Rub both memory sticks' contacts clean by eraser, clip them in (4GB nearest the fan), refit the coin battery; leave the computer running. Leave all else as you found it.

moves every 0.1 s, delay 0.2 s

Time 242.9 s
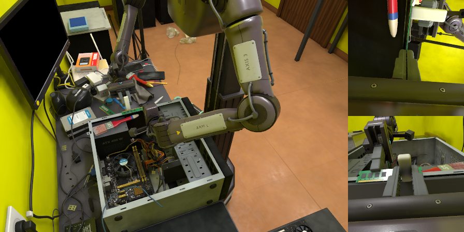C546 R455678439535499406406499465018e456610547 L471682437463534586488406532000e557612364

R541502513
R513501503
R482502492
R463502485
R457502484
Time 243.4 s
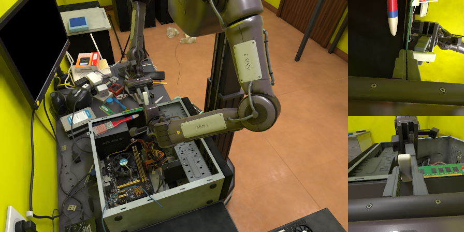C546 R472678446535499406406500465018e461609555 L471681437463535586488406533000e557612364

R456502483
R463502485
R490501494
R520502505
R539502512e516501519
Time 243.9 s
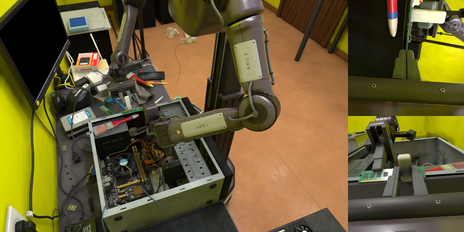C546 R452678438537498407407501463018e454611545 L471681437463535586488406533000e557612364

R547502515
R547502515
R540501512
R512501502
R482502492
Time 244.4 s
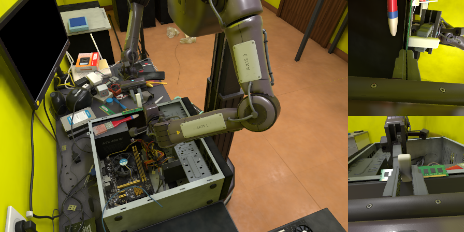C546 R466678444534499406406499466018e460610553 L471681437463535586488406532000e557612364

R463502486
R458502484
R458502483
R464502485
R492501494
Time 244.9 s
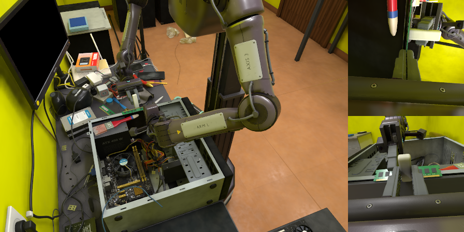C546 R459678441537498407407501463018e457611548 L471681437463535586488406533000e557612364

R521501505
R540501512
R547502515
R548502515
R541502513
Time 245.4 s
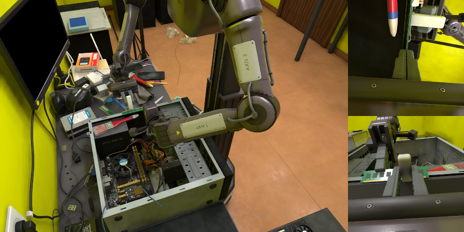C546 R458677440535499406406499465018e457610549 L471682437463534586488406532000e557612364

R514502504
R485502493
R465502486
R459502484
R458502484
